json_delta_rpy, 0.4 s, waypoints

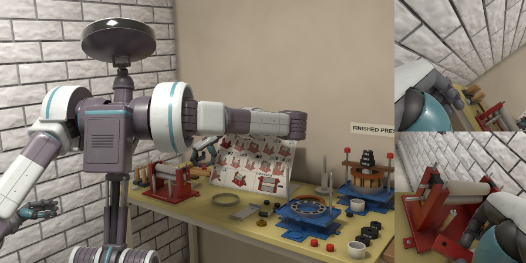R 614 -165 116, -2 3 -100, -23 97 3, 8, tips 24 37 133, 27 76 135, 9 56 79. L 135 369 82, 46 -89 -4, -89 -46 -3, 60, tips 21 -18 153, 30 -98 155, 6 -98 154. Base. Camera -1166 -510 675, 96 20 -20, 19 -98 -5

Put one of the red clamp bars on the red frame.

{"right": {"position": {"x": -7.7, "y": 77.0, "z": 77.3}, "rotation": {"roll": -0.2, "pitch": 1.5, "yaw": -20.6}, "grip": 0.00, "thumb": {"thumb_x": 0.8, "thumb_y": 6.8, "thumb_z": -2.5}, "index": {"index_x": 1.1, "index_y": -6.7, "index_z": -2.4}, "middle": {"middle_x": 0.0, "middle_y": 0.0, "middle_z": -0.1}}, "left": {"position": {"x": 0.8, "y": 0.1, "z": 0.2}, "thumb": {"thumb_x": 0.1, "thumb_y": -0.3, "thumb_z": 0.0}, "index": {"index_x": 0.0, "index_y": -0.2, "index_z": 0.0}, "middle": {"middle_x": 0.0, "middle_y": 0.1, "middle_z": 0.0}}, "base": {"forward": 0.3, "left": 0.4, "turn_left": 0.0}}
